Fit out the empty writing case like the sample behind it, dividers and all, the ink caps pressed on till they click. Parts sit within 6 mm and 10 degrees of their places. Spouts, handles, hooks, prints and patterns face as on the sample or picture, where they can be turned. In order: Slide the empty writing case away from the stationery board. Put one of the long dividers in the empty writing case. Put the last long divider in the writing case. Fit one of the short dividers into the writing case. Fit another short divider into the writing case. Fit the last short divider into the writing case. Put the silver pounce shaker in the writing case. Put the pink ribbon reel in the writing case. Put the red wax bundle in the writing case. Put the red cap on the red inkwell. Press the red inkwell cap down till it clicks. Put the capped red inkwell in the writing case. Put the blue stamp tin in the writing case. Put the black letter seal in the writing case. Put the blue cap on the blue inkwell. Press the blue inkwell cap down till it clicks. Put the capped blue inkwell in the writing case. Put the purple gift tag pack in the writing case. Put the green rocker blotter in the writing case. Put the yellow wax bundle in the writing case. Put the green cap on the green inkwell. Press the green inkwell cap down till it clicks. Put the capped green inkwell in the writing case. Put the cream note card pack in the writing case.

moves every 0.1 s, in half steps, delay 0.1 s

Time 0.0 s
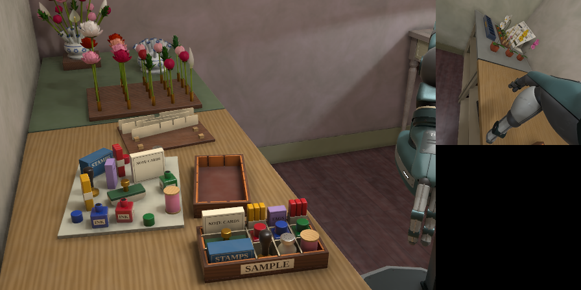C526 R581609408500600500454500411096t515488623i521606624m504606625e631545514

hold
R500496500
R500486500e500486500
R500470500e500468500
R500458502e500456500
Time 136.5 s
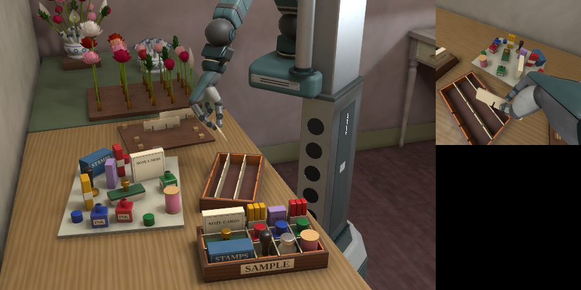C526 R506624533543585471410538477000t516539623i517553624m506545563e545523624

B500500565
B500500559
B499500552
Rt502509497 B499500544
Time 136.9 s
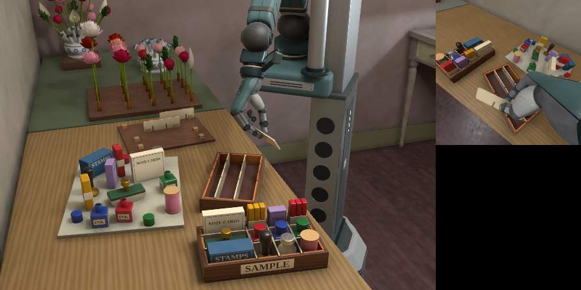C526 R532624521548585480416538461000t516539623i517553624m506545563e553523618

B500500536
B501500527
R498498502 B500500517
R498498502 B500500507
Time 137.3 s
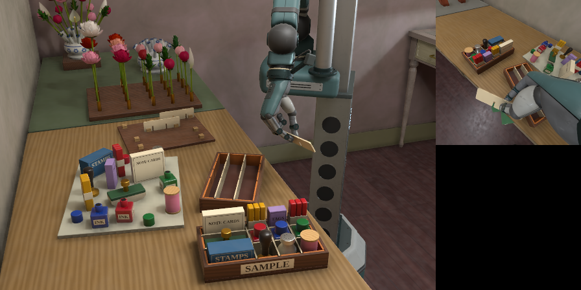C526 R546624517550585484421538452000t516539623i517553624m506545563e557523616

hold
R498500500
hold
hold
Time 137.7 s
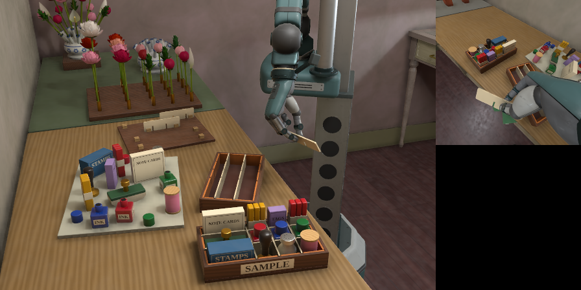C526 R547623517550585485421538452000t516539623i517553624m506545563e556523616

hold
R487502506495488507500
R476504513491474517500
R471502518491470521500
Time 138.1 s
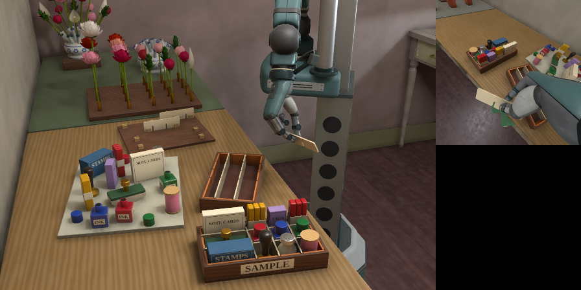C526 R544624518546588486423531444000t516539623i517553624m506545563e556522617

R473504518491470523500
R473504516491470523500
R471504516492472523500
R471504516492472525500
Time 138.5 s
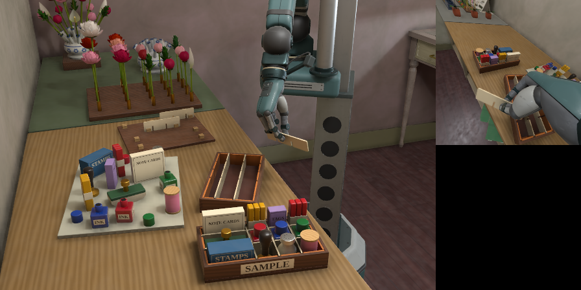C526 R538625522533594489434515426000t516539623i517553624m506545563e554520620

R473504516492472525500
R473504516494474525500
R473504516494474525500
R475504517494474527500
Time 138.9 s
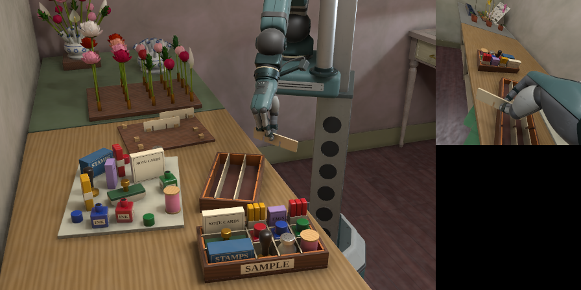C526 R531626525517598490449500414000t516539623i517553624m506545563e553519622

R475504518494474527500
R473504518496476530500
R473506516496476530500
R475506517496478530500
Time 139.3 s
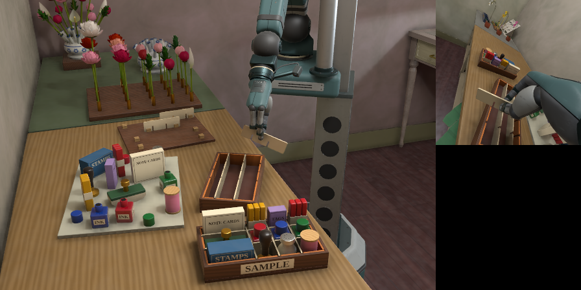C526 R525627529497599487468487406000t516539623i517553624m506545563e552518624

R477506517496478530500
R480512513498482526500
R486520510499486520500
R493516505498492512500
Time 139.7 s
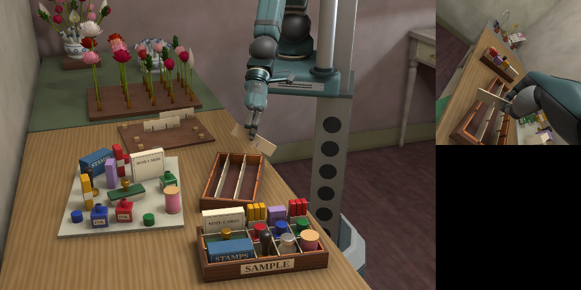C526 R520630531481597484484480403000t516539623i517553624m506545563e551518624

hold
R500500502
hold
R500502500502498500500
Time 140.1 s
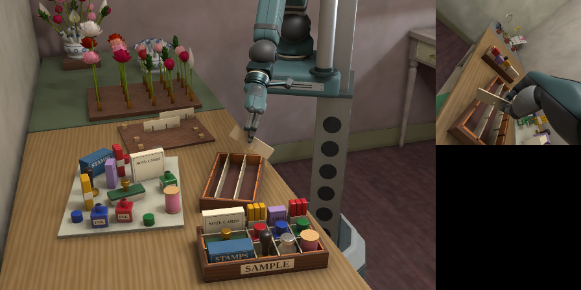C526 R520631532479596483486480403000t516539623i517553624m506545563e551518623

R500510500505494507500
R500518500509488509500
R494524501507492509500
R486526502
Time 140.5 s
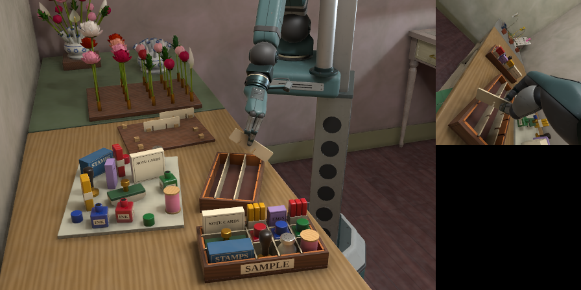C526 R519634532474596486492483402000t516539623i517553624m506545563e550520621

R479530503500502502500
R475534504500502502500
R479530503502502502500
R486522502
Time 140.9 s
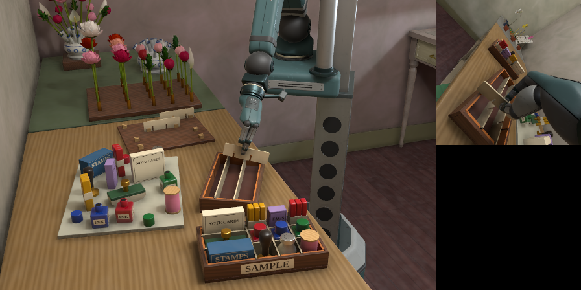C526 R515641532473595487491484402000t517540623i517554624m506545563e547524617

R487504504500502502500t500508498
R487486506498504500500
R485484508500506498500
R483490508500506498500
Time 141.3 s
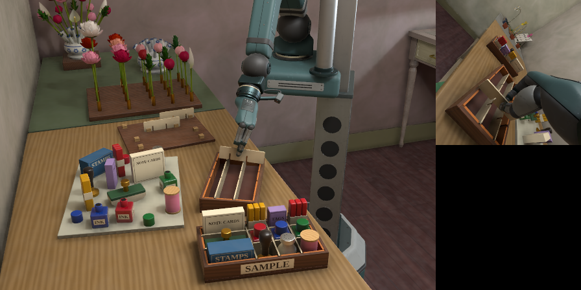C526 R512640534473595487489484402000t517541624i517554625m506545563e546523618

R488496502
hold
hold
R500500502
hold
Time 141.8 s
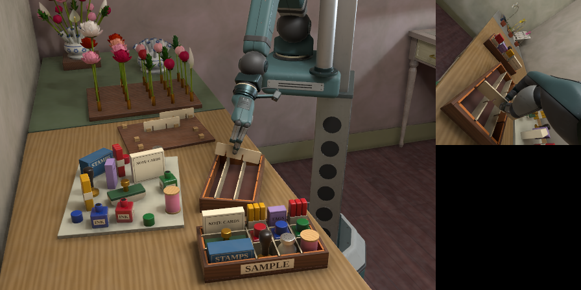C526 R511639534473595488487484402000t517541624i517554625m506545563e546523619

Ri501492497
R507494497501494504500
R520486491504482513500
R528482486505474519500
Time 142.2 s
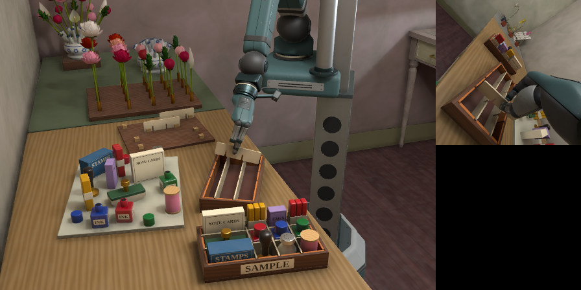C526 R511639533471595487491484402000t516541624i516554625m506545563e547522619

R533486485507472521500
R524498487506480515500
R509510493
R496520497500498502500
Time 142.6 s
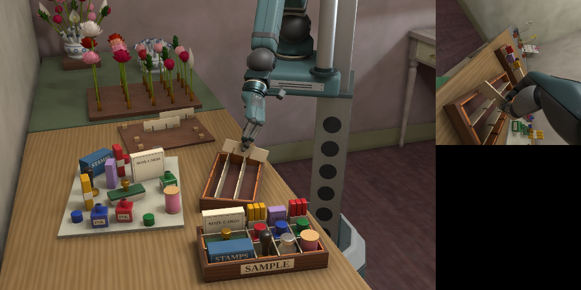C526 R516637531461591486509489401000t516541624i516554625m506545563e549522618

R490524499500500502500
R488522500
R490518500t499508497
R491504503500502500500
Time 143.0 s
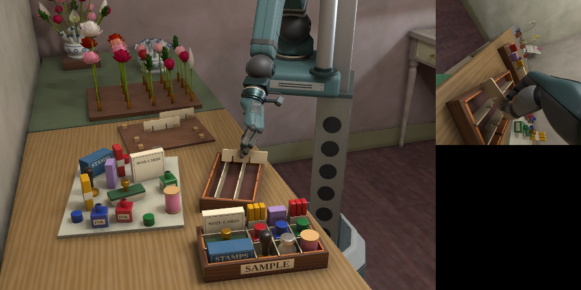C526 R514641530460591486509489401000t516541624i516554625m506545563e547525615

R493482507499506496500
R490474511500512490500
R486484512499520482500
R484496512499524478500
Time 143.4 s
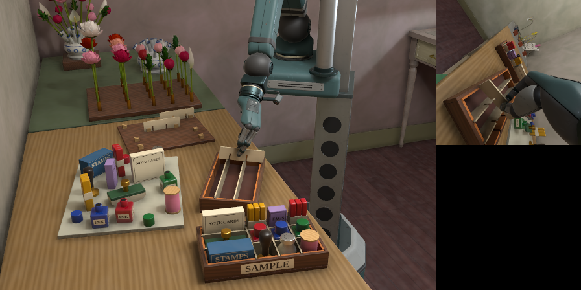C526 R513639532464593488502488401000t515541623i516554625m506545563e547523618

R484502512499524478500
R488502510498520484500
R495502505499510492500
R498500502
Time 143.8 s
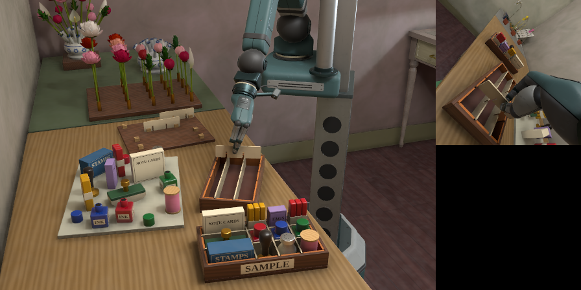C526 R510639534476597492485488402000t515541623i516554625m506545563e546523619

hold
hold
R500502500499504496500
R498506502498512490500
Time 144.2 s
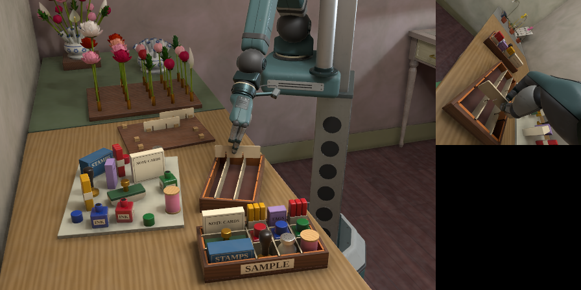C526 R510639534477597492484488402000t515541623i516554625m506545563e545523619

R498508502498512490500
R500510502499506494500
R500510500
R500510500
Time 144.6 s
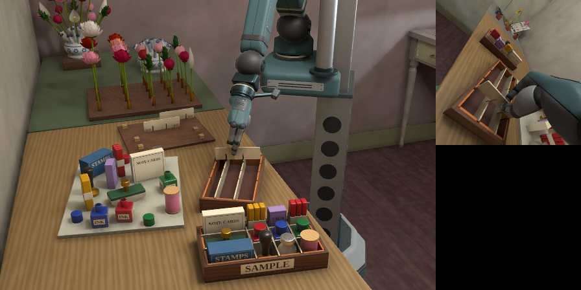C526 R510641534482598492477488403000t515541623i516554625m506545563e545524618

R500510500
R500510500
R500510500
R500510500
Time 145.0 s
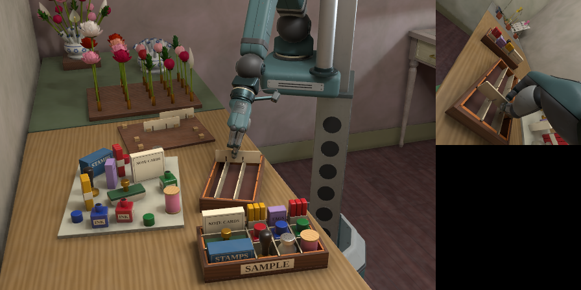C526 R510643534482598492477488403000t515541623i516554625m506545563e544525617

R500508500
hold
R500502502
hold
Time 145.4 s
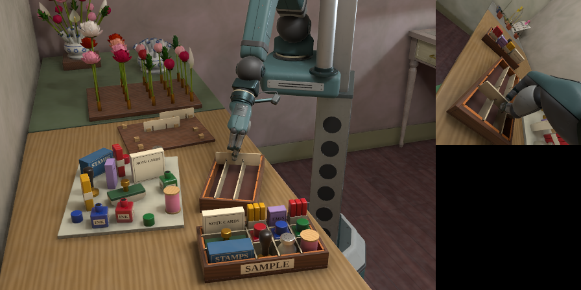C526 R510644534482598492477488403000t515541623i516554625m506545563e544526616

hold
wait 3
Rt501508497i502491497
R500504500t502516493i503483493m500500501
R500510500t503526487i505474486
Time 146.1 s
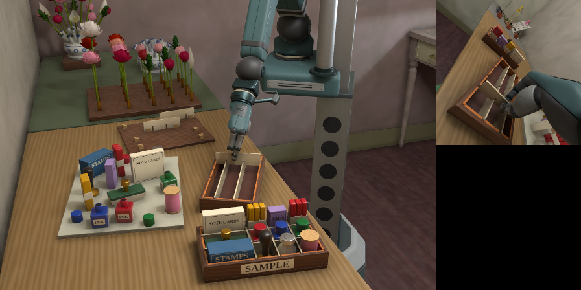C526 R510645534482598492477488403000t516541623i517554625m506545563e544526616

R500512500i505473486
R500512500m500500499
R500512500
R500514500
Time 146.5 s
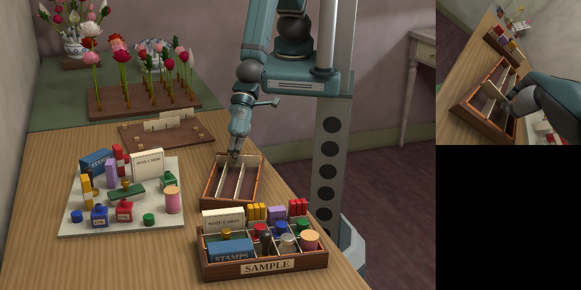C526 R510647534482598492477488403000t515542623i517553625m506545563e543527615

R502514500
R502516500
R500520500
R500524500
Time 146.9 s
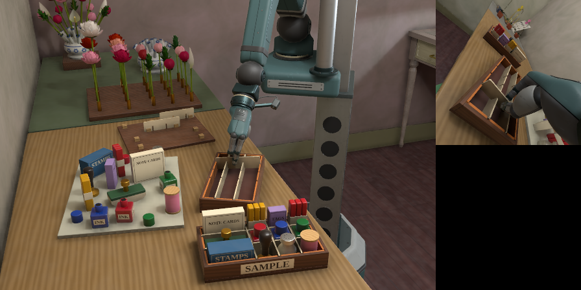C526 R510649534482598492477488403000t515542623i517554625m506545563e543528614

R500518500
R502512502
R500514500
R500512500
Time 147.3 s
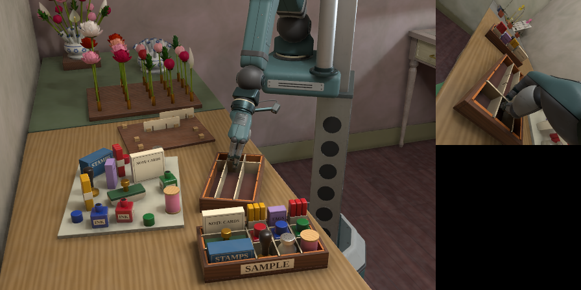C526 R510651534482598492477487403000t515542623i517553625m506545563e542529612

hold
hold
R500504500
R500498500t503519491i504479490
R500498500t501507497i501493497
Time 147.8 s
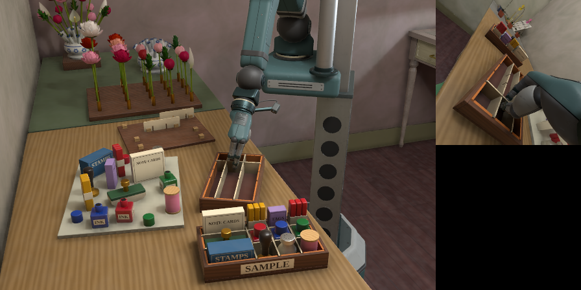C526 R510651534482598492477488403000t515542623i517553625m506545563e543529613

Rt500499500i500501500
Rt500497500i500503500
Rt500496500i500504500
hold
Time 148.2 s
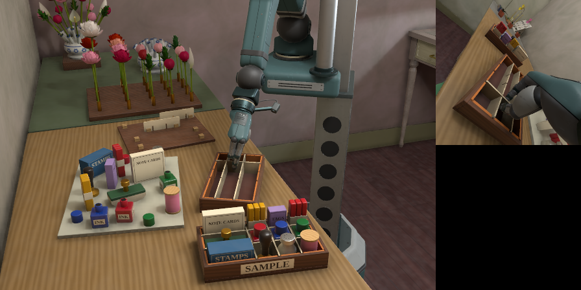C526 R510651534482598492477488403000t515539623i516556625m506545563e543529613

Rm500500501
Rt500497500i499502500m500501504
R500496500t500497501i499502500m500500505
R500480500t500497501m500499508
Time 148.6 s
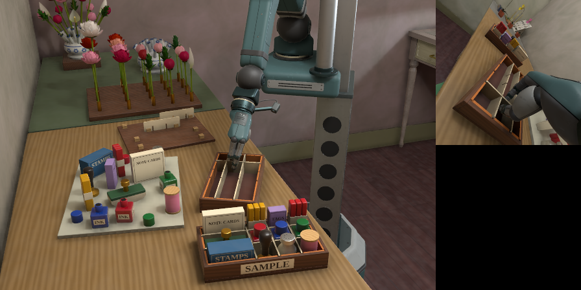C526 R510650534482598492477488403002t515536623i516559625m506545566e543529613

R500462502t500497501
R500454502m500500502
R500460500i500501500m500500502
R500476500m500500502
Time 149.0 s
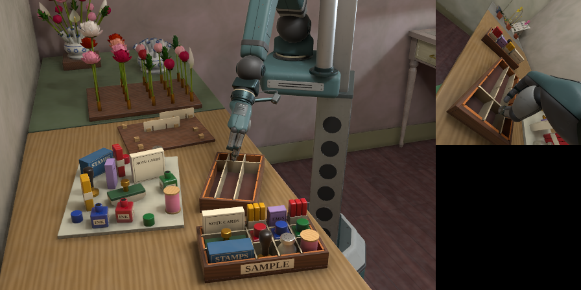C526 R510642534482598492477488403004t515533624i516560625m507544571e545524618

hold
Rm500500502
hold
R500500500
Rt500495501i500506502m499499504
Rt500482503i499520503m499505523
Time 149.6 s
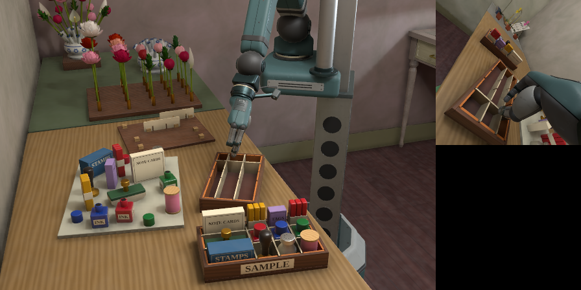C526 R510641534482598492477488403005t515533624i516561625m507544574e545524618

Rt500467501i502534501m497528543
Rt500462498i504535498m497552544
Rt500471496i506525496m496552527
Rm501532508
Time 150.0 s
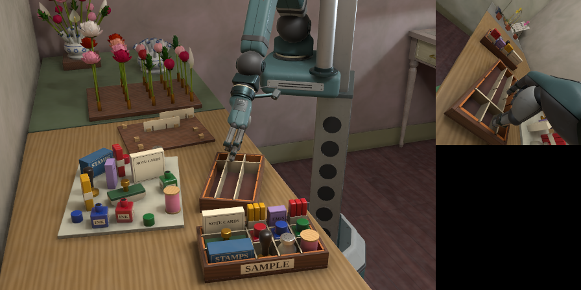C526 R510641534482598492477488403076t515498626i518598626m502579622e545524618

Rm502518500
Ri501504499
Rm501506500
hold
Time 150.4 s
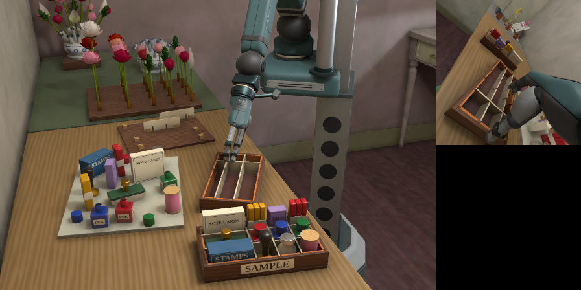C526 R510641534482598492477488403096t515488623i521603625m504605625e545524618

hold
hold
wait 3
R489496521501512490500t500512501i500493501m500493500
R479494543505524482500t500517501i500488501m500488500
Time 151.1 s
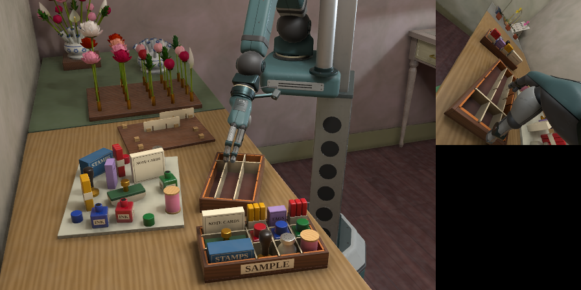C526 R510641536484599493474489404096t515490623i521603625m504605625e545523619

R474492555507528479500t500515501i500489500m500488500
R474490553507528481500t500513500i500493499m500488500
R474492555507530481500t500514500i500492499m500488500
R474492555505530481500t500513500i500489500m500488500
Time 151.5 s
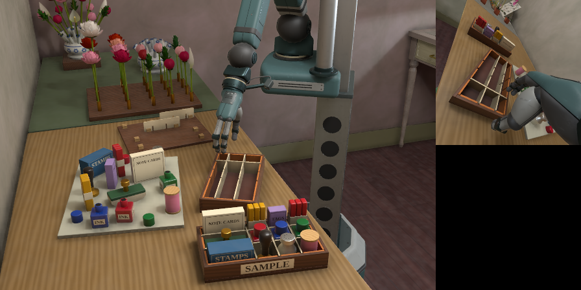C526 R505639547499600499453499412065t515510624i521590626m504589625e543519625

R474492555505530481500t500512500i500489500m500488500
R474492553507532481500t500510500i500488500m500488500
R472492552507532481500t500509500i500488500m500488500
R474494553507530483500t500508500i500488500m500488500
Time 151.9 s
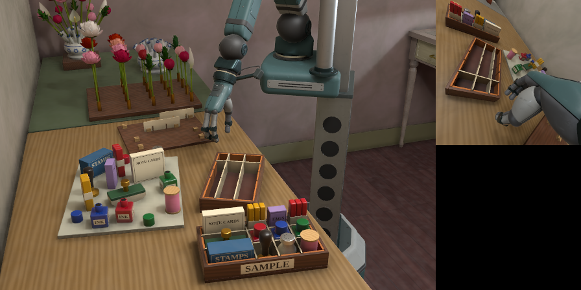C526 R501637559514599502434510425036t515523624i521575626m504574625e542517631

R474494555505530482500t500508500i500488500m500489500
R474494553504532484500t501506499i500495499m500498499
R474494553504532484500t500502500i500495500m500496500
R474494553506532485500t501506498i500494498m500497499
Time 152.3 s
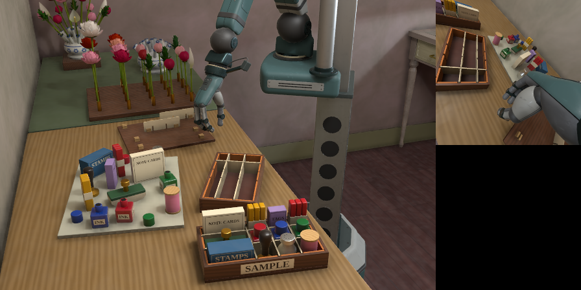C526 R496636570526597500420521443020t515531624i521565625m504566625e541515636

R474494553506532485500t501516495i499487496m500493498
R476494553504532484500t500504499i500497499m500499499
R476494553504534484500t501510497i500494498m500497499
R476492551504534484500t500496502i500504502m500501501
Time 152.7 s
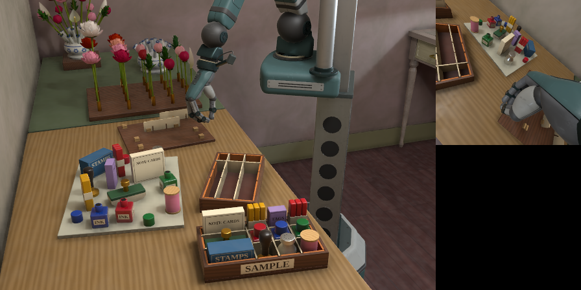C526 R492635581536593495412533465005t516539622i521557623m504561624e540513640

R476494551504532486500t501506498i500497499m500497500
R476494551504532486500t499490503i500507502m500502501
R476494551504534486500m500502501
R476494551504534486500
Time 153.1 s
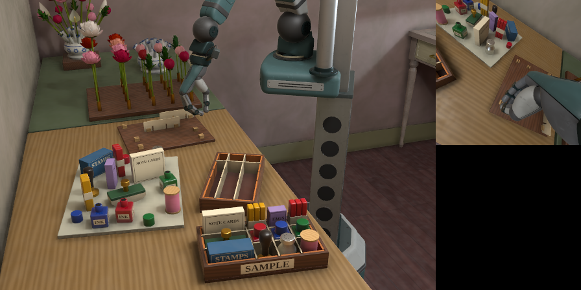C526 R488633591544589488410543489011t516535623i521560624m504561625e538512644

R478494551504532486500i500502501
R478494551504532486500
R478494551504534488500
R478494549504534488500
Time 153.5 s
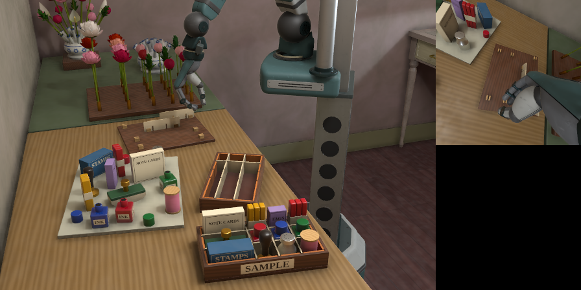C526 R483632601548585479415551513016t515531624i521562625m504562625e537512648

R480496550506534487500
R480496550506534487500
R480494550504534488500
R480494550504534488500
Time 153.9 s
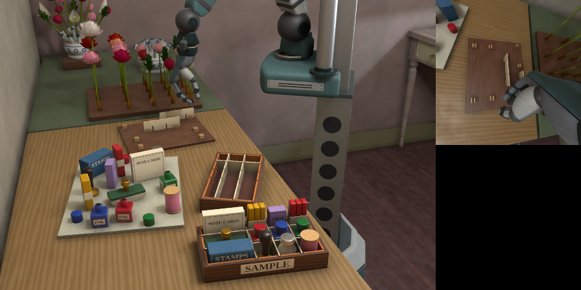C526 R479630611548582469426557536016t515531624i521562625m504562625e535512651

R483494548506532489500
R483496548506532489500
R483496548506534489500
R483498548506534489500
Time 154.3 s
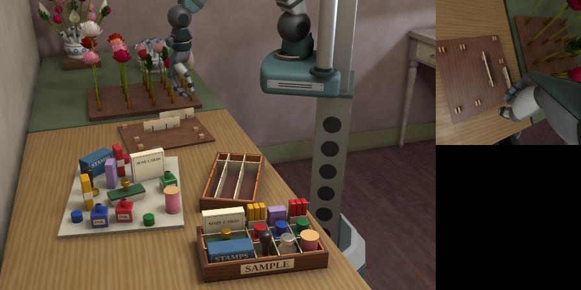C526 R475629621546579460443561555016t515531624i521562625m504562625e532512654

R483504546506534489500
R483514544506534489500
R487534532505528491500
R493550519505522491500
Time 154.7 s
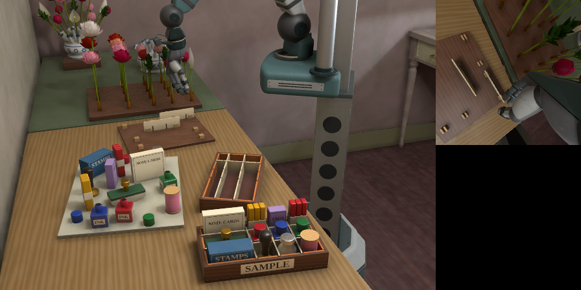C526 R472633630542577452463563569016t515531624i521562625m504562625e527515656

R497552508503512494500
R500542500
R502524498
R502506498500500500500
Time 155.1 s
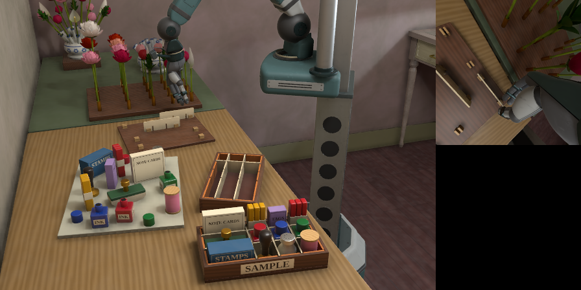C526 R471641631542577451468562571016t515531624i521562625m504562625e521518655

R500500500
hold
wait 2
R487512492t500498500i500502500m500502500
R474524484
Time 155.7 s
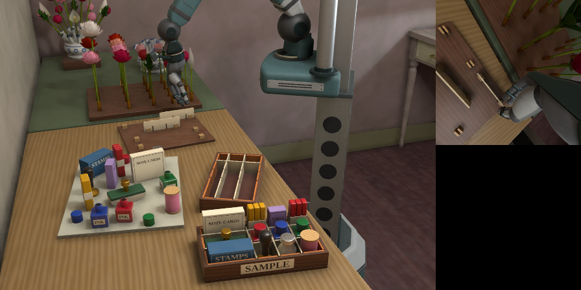C526 R471642631542577451468562571016t515531624i521562625m504562625e519519655

R474532484i500501500
R485532490
R494526497
R498520500
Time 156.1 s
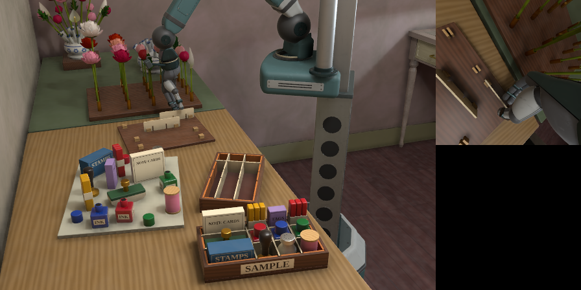C526 R467648629542577452468562572019t515530624i521564625m504564625e514524652

R500512500
hold
hold
Rt500505500i500495500m500495500
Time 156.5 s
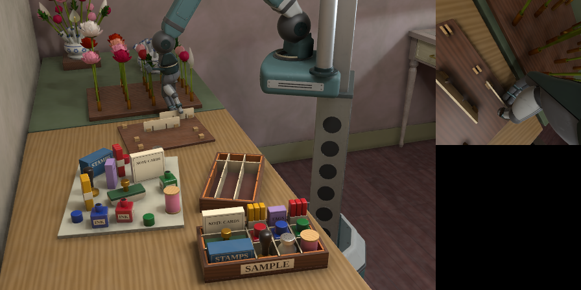C526 R466650628542577451468562572019t515530624i521564625m504564625e513525652

R500500500
Ri500495500m500495500
Rt500504500i500495500m500495500
Rt500504500i500495500m500495500
